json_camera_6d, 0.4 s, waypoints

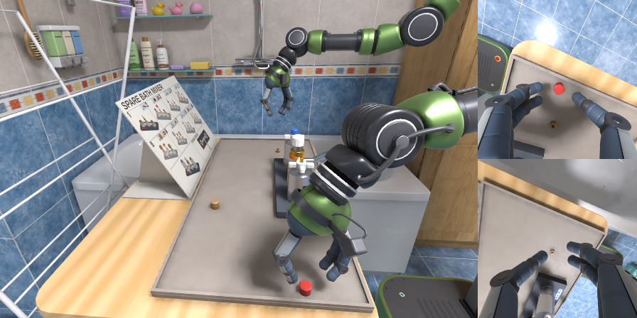R 135 -173 969, 3 90 43, 93 -18 32, 29, tips 0 -24 146, 12 23 147, -12 23 146. L 114 177 426, 2 90 43, -97 11 -20, 44, tips 0 31 146, 12 -30 147, -12 -30 146. Base. Camera 406, -3 -90 -43
{"right": {"position": [0.135, -0.173, 0.969], "rotation": [-0.370, -0.393, 0.842, 0.929, -0.181, 0.324], "gripper": 0.029, "thumb": [0.000, -0.024, 0.146], "index": [0.012, 0.023, 0.147], "middle": [-0.012, 0.023, 0.146]}, "left": {"position": [0.114, 0.177, 0.426], "rotation": [0.225, 0.417, -0.881, -0.974, 0.112, -0.195], "gripper": 0.044, "thumb": [0.000, 0.031, 0.146], "index": [0.012, -0.030, 0.147], "middle": [-0.012, -0.030, 0.146]}, "base": [0.000, 0.000, 0.000]}

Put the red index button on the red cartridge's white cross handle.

{"right": {"position": [0.135, -0.173, 0.968], "rotation": [-0.370, -0.392, 0.842, 0.929, -0.181, 0.324], "gripper": 0.029, "thumb": [0.000, -0.024, 0.146], "index": [0.012, 0.023, 0.147], "middle": [-0.012, 0.023, 0.146]}, "left": {"position": [0.109, 0.194, 0.435], "rotation": [0.206, 0.418, -0.885, -0.978, 0.105, -0.179], "gripper": 0.033, "thumb": [0.000, 0.025, 0.146], "index": [0.012, -0.024, 0.147], "middle": [-0.012, -0.025, 0.146]}, "base": [0.000, 0.000, 0.000]}
